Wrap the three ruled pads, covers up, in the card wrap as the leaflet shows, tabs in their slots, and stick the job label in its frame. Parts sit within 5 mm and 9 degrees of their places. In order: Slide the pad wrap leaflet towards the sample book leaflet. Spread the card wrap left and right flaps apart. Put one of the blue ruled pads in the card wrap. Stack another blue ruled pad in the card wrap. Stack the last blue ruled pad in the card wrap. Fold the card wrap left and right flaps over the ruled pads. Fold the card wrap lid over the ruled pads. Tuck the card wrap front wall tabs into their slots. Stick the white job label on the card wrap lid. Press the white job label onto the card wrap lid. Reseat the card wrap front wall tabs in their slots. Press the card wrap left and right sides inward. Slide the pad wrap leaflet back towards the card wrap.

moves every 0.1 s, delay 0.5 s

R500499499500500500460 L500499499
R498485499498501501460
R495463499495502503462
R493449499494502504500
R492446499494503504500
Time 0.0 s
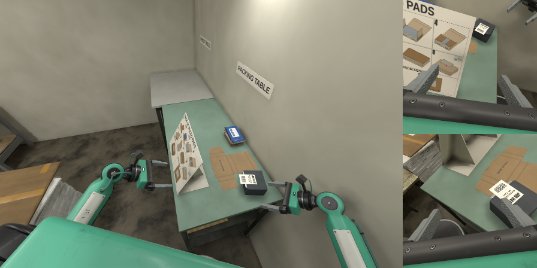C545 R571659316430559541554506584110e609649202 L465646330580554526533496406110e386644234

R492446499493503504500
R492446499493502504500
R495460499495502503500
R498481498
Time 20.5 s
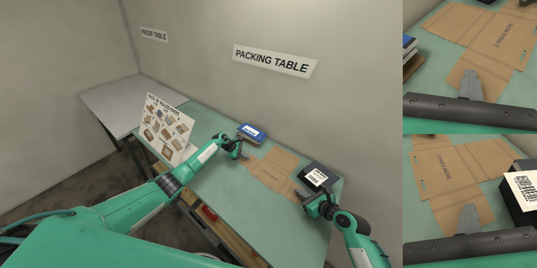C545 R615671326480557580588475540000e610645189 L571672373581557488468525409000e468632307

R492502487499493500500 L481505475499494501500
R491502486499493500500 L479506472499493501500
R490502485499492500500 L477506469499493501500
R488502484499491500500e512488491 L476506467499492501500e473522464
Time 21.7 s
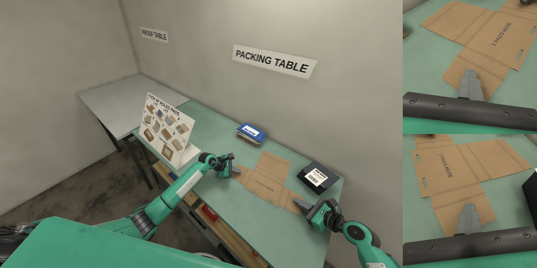C545 R608672314462557573576474560000e618636181 L552672349582556509492526404000e443655278

R490502490499494500500 L486506476499495501500
R491501492499495500500 L488506480499496501500
R493501494499496500500 L491506484499497501500
R495501496 L493506488
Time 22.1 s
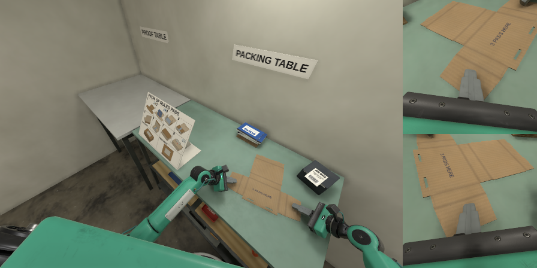C545 R603671308453557567568474569000e620633178 L544672335581556519505526404000e435660260

R496498497500498500500 L495502492
R497492498 L497497495
R498484499 L498488498e506500500
R499477499 L499478499499500501500e508500502
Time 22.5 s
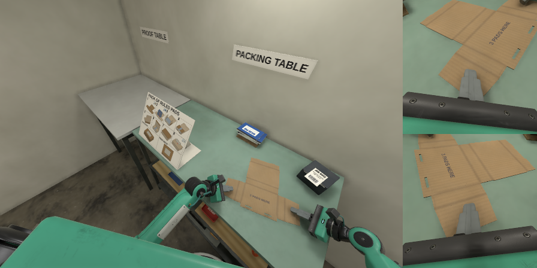C545 R600672304447557563561474575000e621632177 L538672326579556526513526404000e431661248

R499481499 L500481499
L499491499
R499498500
hold
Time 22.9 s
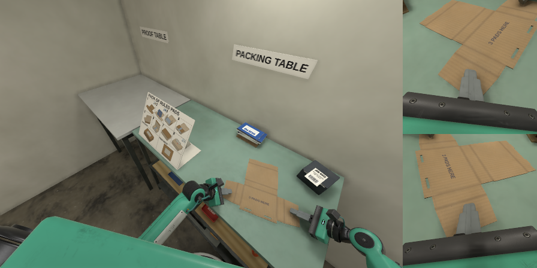C545 R599670303445557562559474576000e621631176 L536671323578556527514526405000e429661244

hold
hold
hold
R498499499
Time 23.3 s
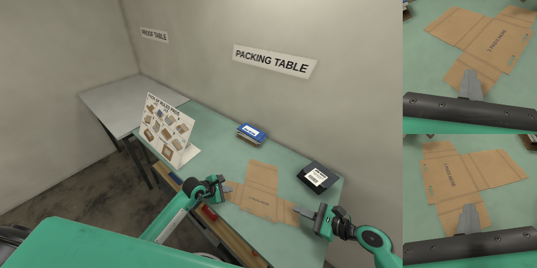C545 R599664303445557561559474576000e624628176 L536665323578557527514525404000e431661245

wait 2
R499496501500500500540 L498499500
R498481508499501500540 L493498505496500498500
R496468519499501500540 L487498511491500497500
R493474534499501501540 L485498514489501497500
R491486547498502503540 L485498514489501497500
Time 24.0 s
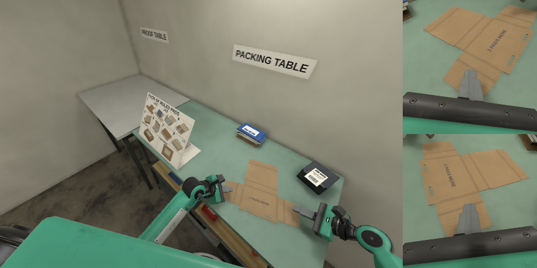C545 R598664303445557561559474576000e624629176 L536665323578557527514525404000e431661245

R491493552498502503540 L485497514489500498500
R491494551498502502500 L486497512490500498500
R490494550498503502500 L491498506494501498500
R490494550498503503500
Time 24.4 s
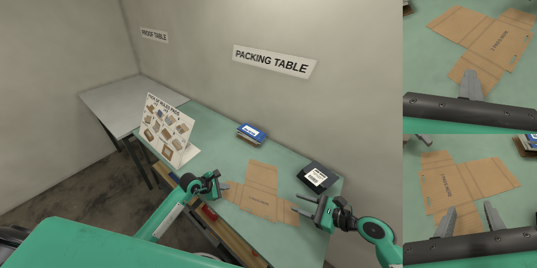C545 R598655309446558561560476576060e627628180 L533665327579557522514517402000e430661248

R490494551498503503500
R490494552498502502500
R490494552497502502500
R490495551497503503500
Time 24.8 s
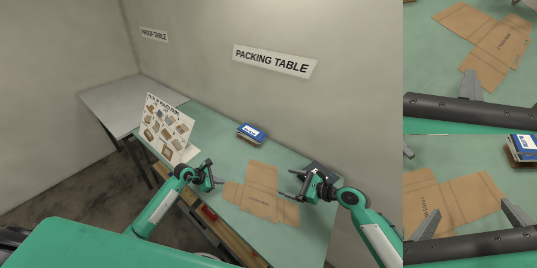C545 R594653328445558561563480575110e630634202 L528664331581557513514502401000e427660255

R490494551498503503500
R490494551498503502500
R490495550498503502500
R491495551498503502500
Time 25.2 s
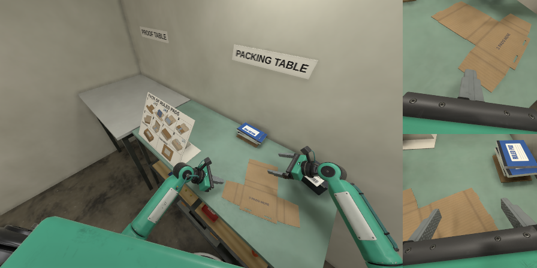C545 R590650354445558560566486573110e626638226 L527664332581557511513500401000e427659256

R491495551498502502500
R490495551498502503500
R491498549498503503500
R494501547498503502500
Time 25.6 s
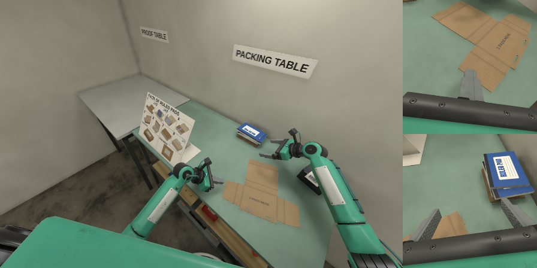C545 R586648377445558560570492571110e619637249 L527664331581557511513500401000e427659255

R499509540 L499499499
R503516530
R504513515
hold
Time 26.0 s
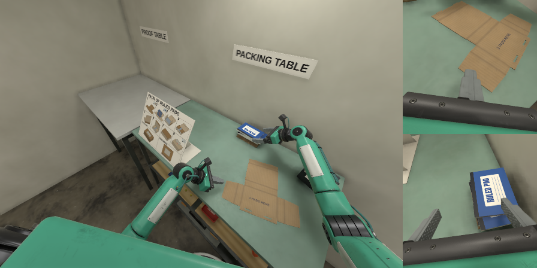C545 R583646399444557560572498569110e610631271 L527664331581557511513500401000e427659255

hold
hold
R499500499
hold
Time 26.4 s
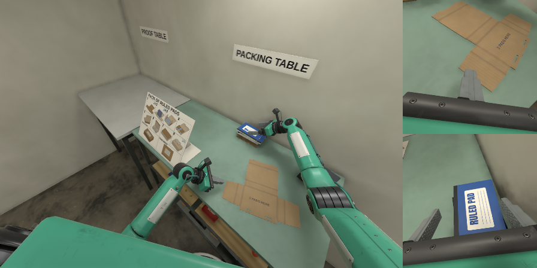C545 R583650415444558560573500568110e601619288 L527664331581557511513500401000e427659255

L500500500
hold
hold
hold
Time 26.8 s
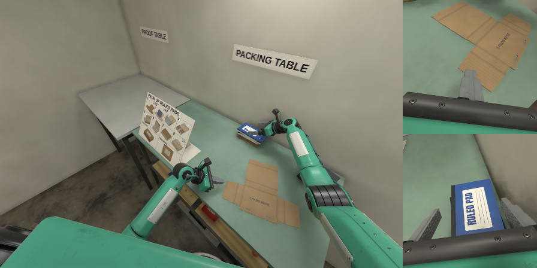C545 R584650416445558560573500568110e600619290 L527664331581557511513501401000e427659255

R494505507
R489512515
R488513513
R493512506
R497510501
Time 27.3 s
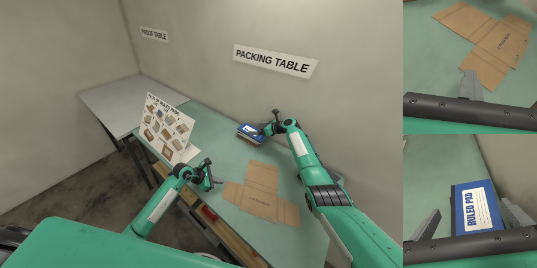C545 R583651416445558560574500568110e600619290 L527664331582557511513500401000e427659255

R499508498
hold
R500501498
hold
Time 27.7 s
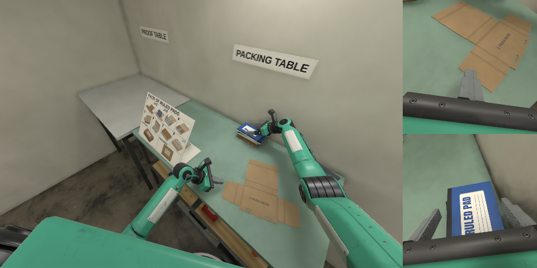C545 R580655421445558560573500568110e595614295 L527664331582557511513500401000e427659255

R499498498
hold
hold
hold
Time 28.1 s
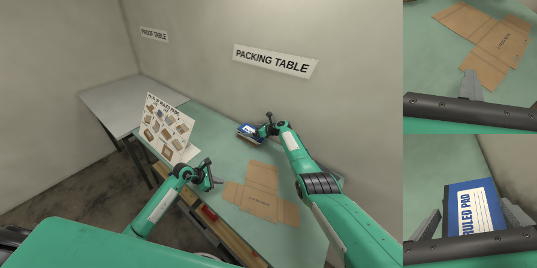C545 R580659421445558560574500568110e593612297 L527664331582557511513500401000e427659255

hold
R500498498
hold
R500498497
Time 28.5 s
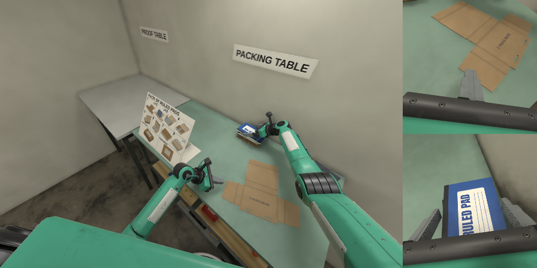C545 R580659421445558560574500568110e593612297 L527664331582557511513500401000e427659255

hold
hold
hold
R499498499500500500482
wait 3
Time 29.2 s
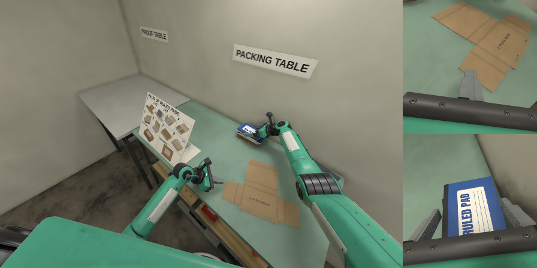C545 R580659421445558560574500568110e593613297 L527664331582557511513500401000e427659255

R501487494
R504469488
R504466475500498500500
R500480460500495501500e525526466
R496495450501494501500e524530460
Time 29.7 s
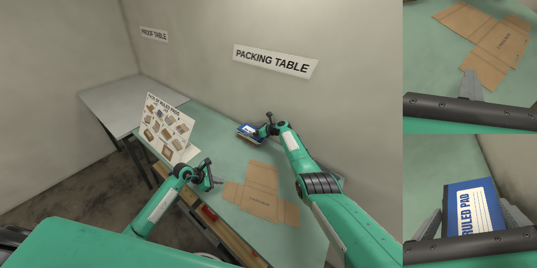C545 R580659421445558560574500568104e593612297 L527664331582557511513500401000e427659255

R494500448501493501500
R494502448500493501500
R494503448500493501500
R494503448500494501500
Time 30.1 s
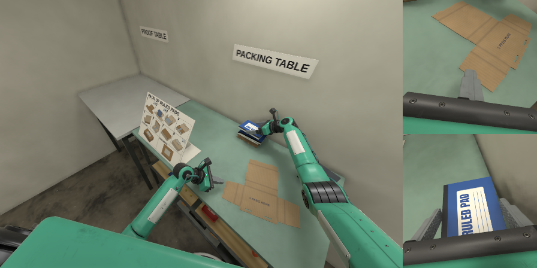C545 R581650416445558560573500568104e599619290 L527664331582557511513500401000e427659255

R494503448500494500500
R494503448500493500500
R494503448500493501500
R495504448500493501500
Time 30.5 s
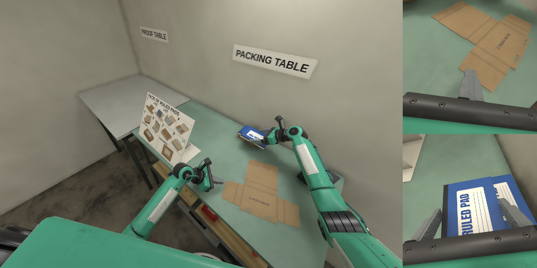C545 R579649394439558555567499575104e608631271 L527664331582557511513500401000e427659255

R494504448500493500500
R494503447500493500500e514501460
R494503448500494500500
R495503448500494501500
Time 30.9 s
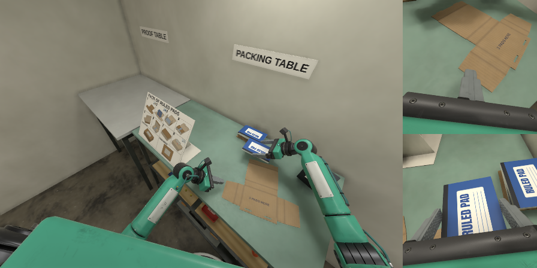C545 R577651372435558549560499580104e615639253 L527664331582557511513500401000e427659255

R495503448499493501500
R495504448499493500500
R494504448500494500500
R492510455500494500500
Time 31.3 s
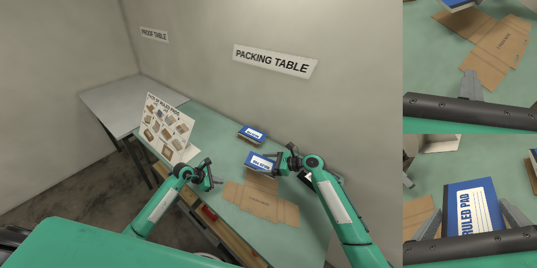C545 R575653350430558543552499586104e620641235 L527664332582557511513500401000e427659255

R488522467500495500500
R489523482
R493512493
hold
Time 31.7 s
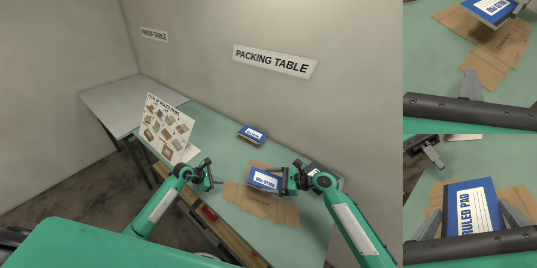C545 R573655327427558536544500590104e625640216 L527664332582557511513500401000e427659256

hold
L499499499
hold
hold
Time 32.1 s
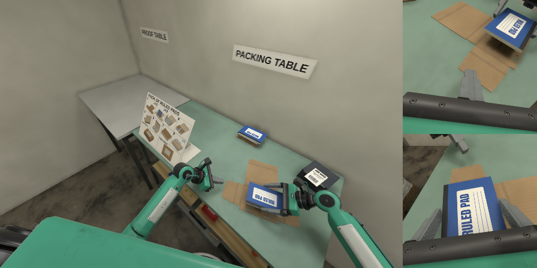C545 R569662313424558531538500593104e624639204 L527664332581557511513501401000e427659256

R499500500
hold
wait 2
R495509502499499500500
R492519505
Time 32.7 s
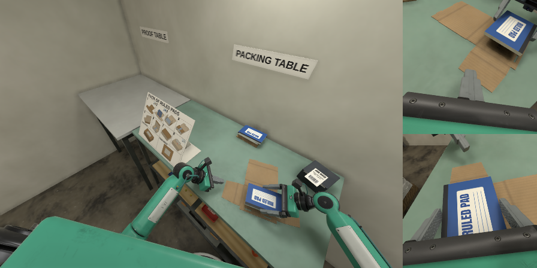C545 R568664313425558531538500593104e624639203 L527664332581557511513500401000e427659256

R494518504
R497511500500499500500
R499505498
R499501499500500500500
hold
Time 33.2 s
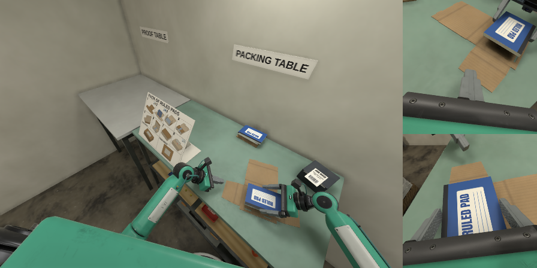C545 R567666313424558530537501593104e624640204 L527664332581557511513501401000e427659256

hold
R499499499500500500514
hold
hold
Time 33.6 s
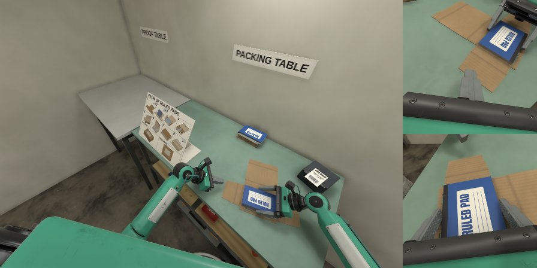C545 R566672314424558529536501593104e621641206 L527664332581557511513500401000e427659256

hold
R501488502
R504470508500501500500
R507465521500502500500
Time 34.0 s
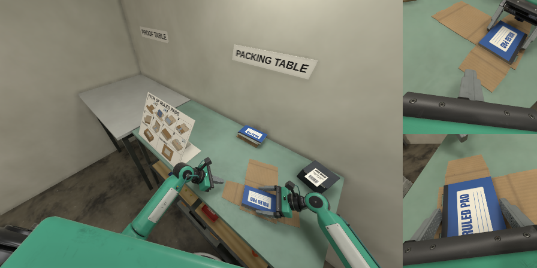C545 R566672314424558529536501593110e621642206 L527664332581557511513500401000e427659256

R509476537500504500500
R509487547500505500500
R509490551500505500500
R509490551501506500500
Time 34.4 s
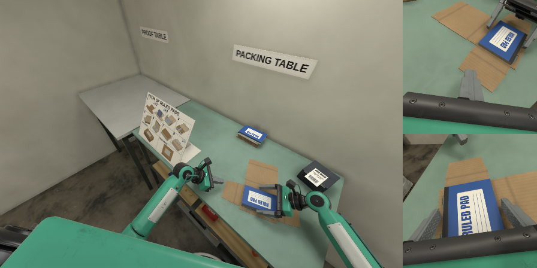C545 R567668315424558529537501593110e622641206 L527664332581557511513500401000e427659256

R509490550501506500500
R510491550500506500500
R509491550500505499500
R509491550501505499500
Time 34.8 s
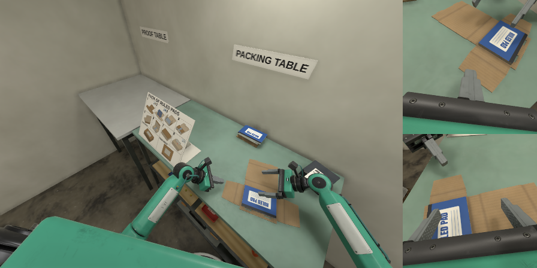C545 R571659332426558534542502591110e623641219 L527664332581557511513500401000e427659256

R510491550501506499500
R510491550501506500500
R510491551501506500500
R509492550500506499500
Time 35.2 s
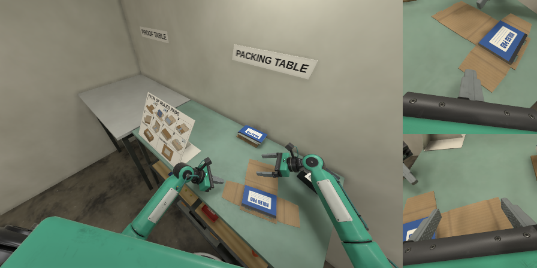C545 R575655355428557540549502587110e620640238 L527664332581557511513501401000e427659256

R509491550500506499500
R510493549501506499500
R510497547501505499500
R510504542500504499500
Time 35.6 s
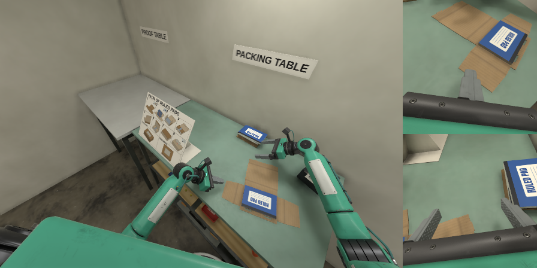C545 R580651377431557545556501583110e616636257 L527664332581557511513501401000e427659255

R511512535
R508514522
R503508508
hold
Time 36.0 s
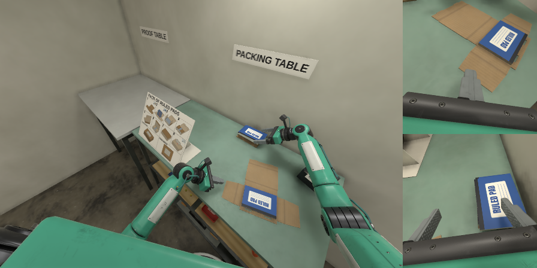C545 R584648399435557551562501578110e610627276 L527664331581557511513500401000e427659255

hold
hold
hold
hold
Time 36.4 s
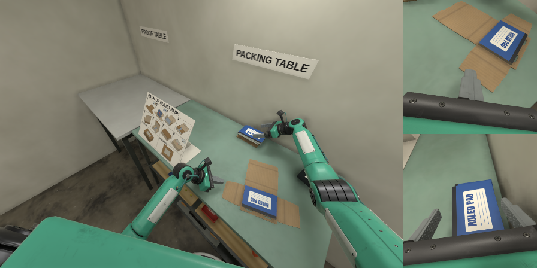C545 R589652412437557552564501577110e602614291 L527664331581557511513500401000e427659255

hold
hold
R492506505
R486512512
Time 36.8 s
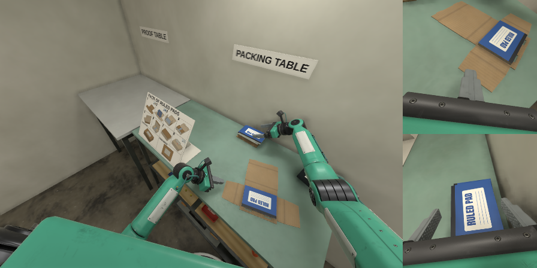C545 R589653412437558552564500577110e602614292 L527664331581557511513500401000e427659255

R486513511
R492512506500501500500
R496511501
R499508498
R499504497
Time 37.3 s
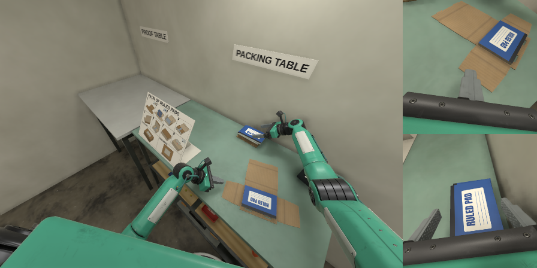C545 R588654414437558552564500577110e600613294 L527664331581557511513501401000e427659255

hold
hold
R499498496
hold
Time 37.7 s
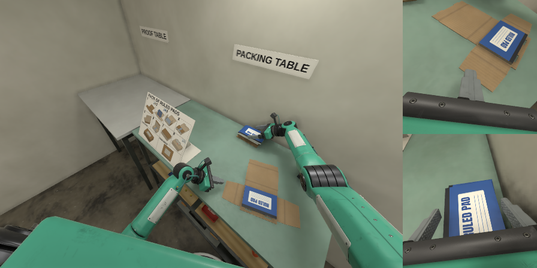C545 R584660417437557553565501576110e594605301 L527664331582557511513500401000e427659255

hold
hold
hold
R499497496501500500482
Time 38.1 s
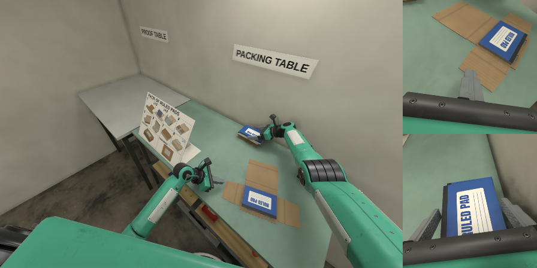C545 R584662418437557553565500576110e593602303 L527664331582557511513500401000e427659255

hold
hold
hold
R500492495
R502482491
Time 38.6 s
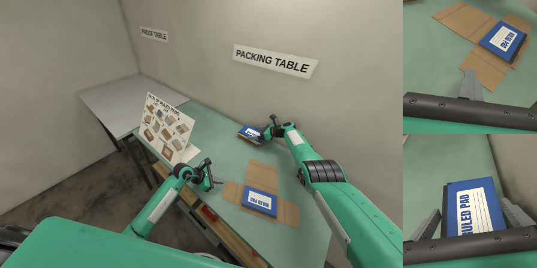C545 R584662418437557553565501576110e593603302 L527664331582557511513500401000e427659255

R503473488
R503471485500499500500
R499480472500497500500
R494492455501496501500e524535459
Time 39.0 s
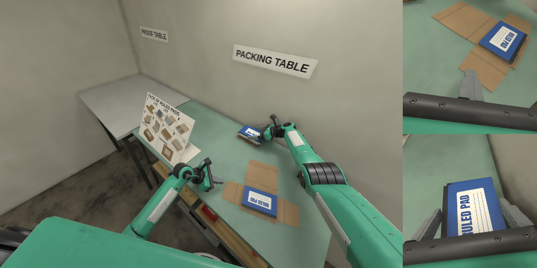C545 R584662417437557553565500576104e594604301 L527664331582557511513500401000e427659255

R492499445501495501500
R492500444500494501500
R491500445500494501500
R491501445500494501500
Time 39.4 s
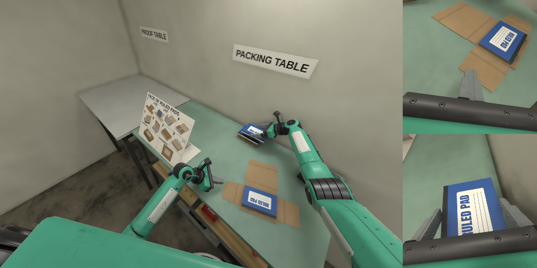C545 R585653413438558553565500576104e600615292 L527664331581557511513500401000e427659255

R491502445500494500500
R492501445500495500500
R492501445500495501500
R491502445500494501500
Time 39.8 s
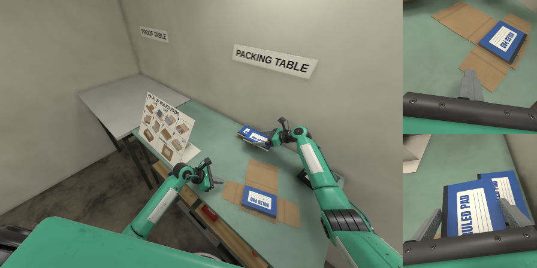C545 R582651392434558549560500580104e610630272 L527664331582557511513500401000e427659255

R491502445500494501500
R492501446500495500500
R492501446500495500500
R492501446500494501500
